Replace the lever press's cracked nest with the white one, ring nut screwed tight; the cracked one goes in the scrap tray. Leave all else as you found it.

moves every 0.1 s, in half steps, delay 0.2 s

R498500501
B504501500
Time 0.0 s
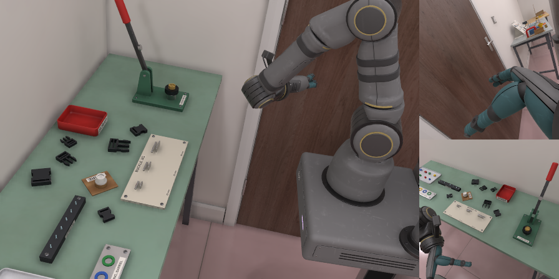C539 R575652516507526596600504492081t513490603i518589604m503590605e586579450

B514502500
B529505500
B543507500
B555509500
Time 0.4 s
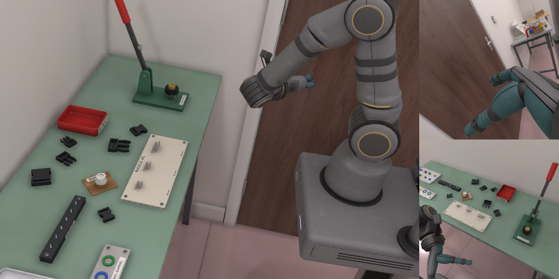C539 R570652516507526596600504492081t513490603i518589604m503590605e580579450

B561510500
B564511500
B563511499
B558510499
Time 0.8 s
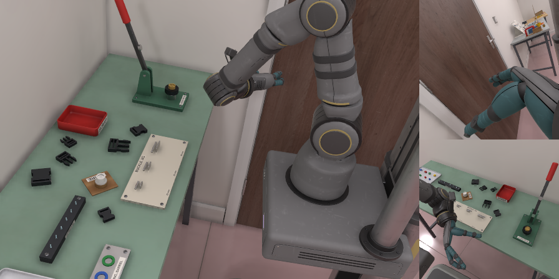C539 R546652514507526596600504492081t513490603i518589604m503590605e557579448

B549508500
B537506500
B523503500
hold
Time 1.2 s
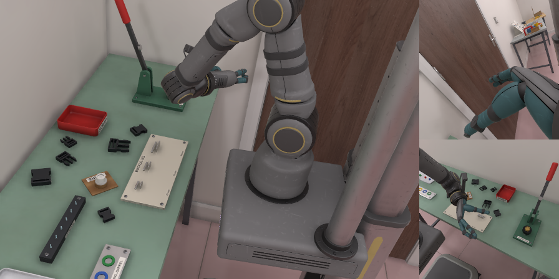C539 R525652513507526596600504491081t513490603i518589604m503590605e536579447

hold
hold
hold
hold
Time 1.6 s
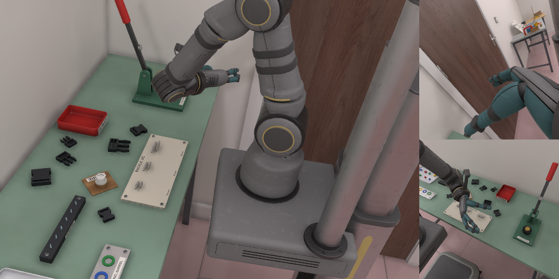C539 R523652513507526596600504491081t513490603i518589604m503590605e534579447

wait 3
R497500502502500503500
R494498505508502507500
R489498508514504515500
R484498512522506523500e487506512
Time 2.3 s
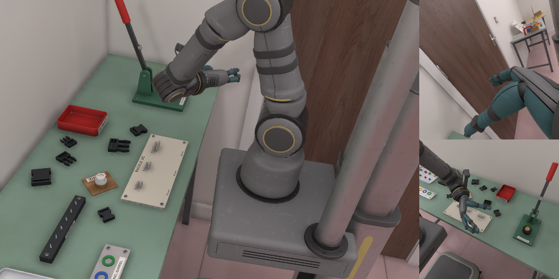C539 R523652513507526596600504491081t513490603i518589604m503590605e534579447

R476500515530508533500e483508518
R474502519537510542500e479512526
R470506523544512552500e477514530
R468510524548514561500e475518536
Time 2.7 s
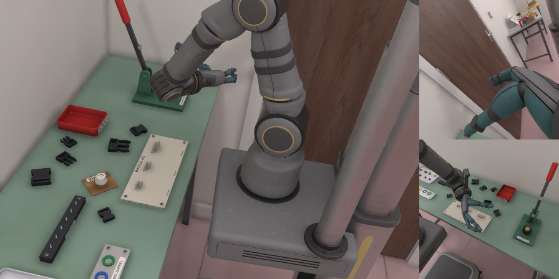C539 R520651515508515599598519490081t513490603i518589604m503590605e531580450

R465516526552516569500e475520544
R465522526556520578500e477524550
R466528528558524587500e480528557
R469536528561530594500e487530562
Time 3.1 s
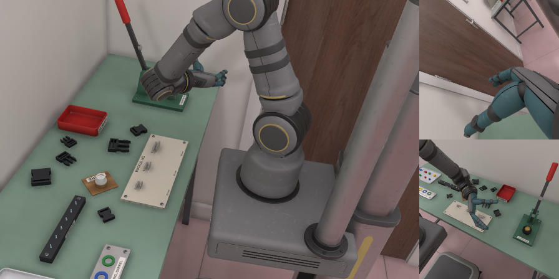C539 R515652518515491599585553492081t513490603i518589604m503590605e527583456

R470544530561536602500e494532569
R473550530560544607500e501536574
R474554532561550612500e510538577
R475556534562558616500e519538578
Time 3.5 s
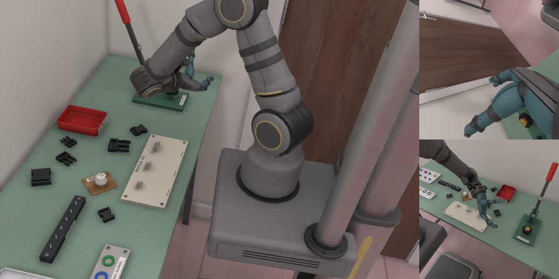C539 R511658523541474587546589505081t513490603i518589604m503590605e525589467

R478556537562566619500e529540578
R478552541562572619500e538540577
R479548546560580617500e547542572
R480540550558586614500e552542566
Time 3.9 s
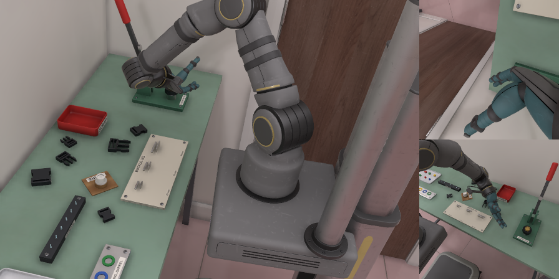C539 R508667527579487560491594532081t513490603i518589604m503590605e528595480

R484530555556590608500e557540560
R490520560552592603500e561538554
R495512564550592593500e563536548
R499504566545590586500e561534542
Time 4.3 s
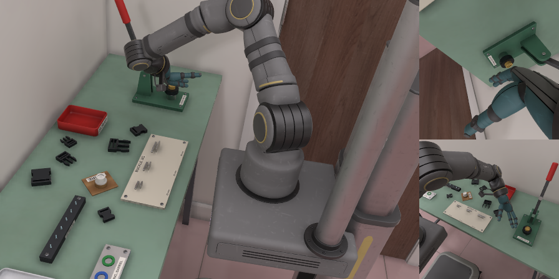C539 R506675534593531519465562571081t513490603i518589604m503590605e537602490

R505498566540586577500e558532534
R510494563536580568500e555526526
R515490556532570556500e547524520
R516490548526560545500e541520514
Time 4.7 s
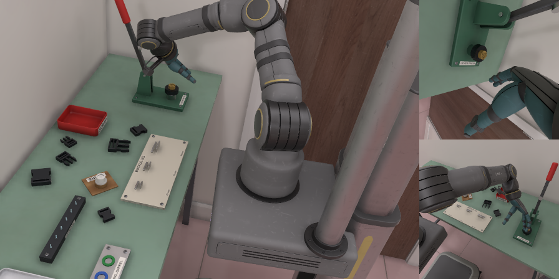C539 R505677543570571490486528595081t513490603i518589604m503590605e546608496

R514490539519546536500e533516510
R510492527514532525500e523510508
R506496518508520514500
hold
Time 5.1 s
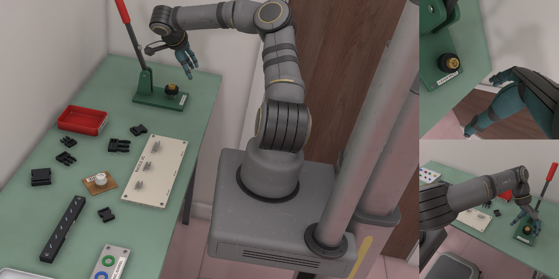C539 R507676550547587482511514598081t513490603i518589604m503590605e551610498

hold
hold
R499498498
hold
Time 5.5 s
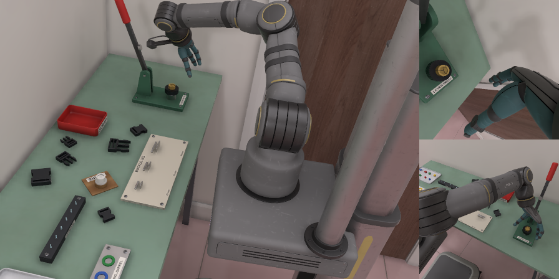C539 R507676552540590481519512597081t513490603i518589604m503590605e553611498

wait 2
R486510501504498509500t500505501i500495501m500495500
R471522504510496520500t500510501i500490501m500489500
R453536508516496531500t500511501i500488501m500488500
R442544509518496537500t500511500i500490500m500489500
R439554508520498540500t500511501i500494501m500497500e511524512
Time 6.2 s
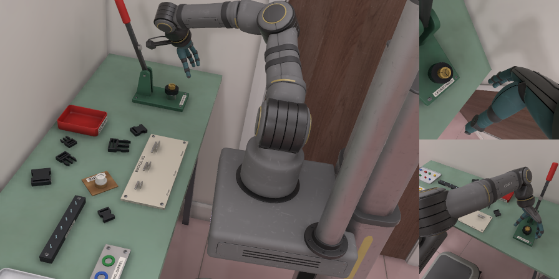C539 R505678553535593485517510598072t513497605i518581606m503582605e554611499

R442560509521500542500t500501500i500500499m500499500
R458568507518506537500t500504500i500499500m500498500
R472570503514510532500t501517498i500490499m500493499
R486562501507512522500t500499500i500498500m500498500
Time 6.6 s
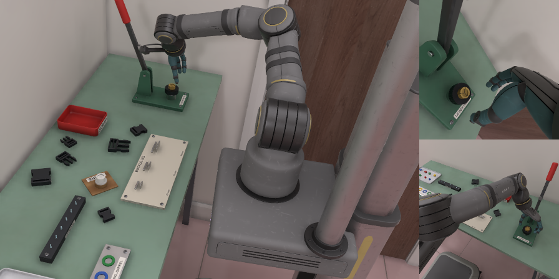C539 R496685555517598494515504599057t513506605i518574606m503576605e555614500

R494548499505510516500t500499500i500497500m500496500
R499528498502508509500
R500514500
hold
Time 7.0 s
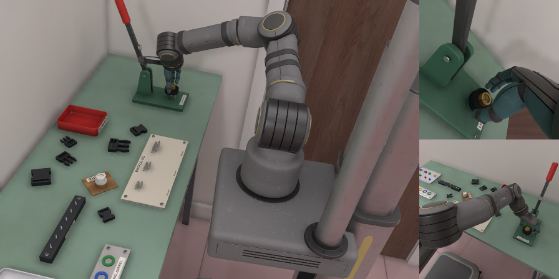C539 R492696555501600499521500598049t513509605i518570605m504571605e555619502

Rt500501500i500497500m500497500
Rt500507500i500492500m500492500
Rt500511500i500489500m500489500
Rt500507500i500499500m500499500
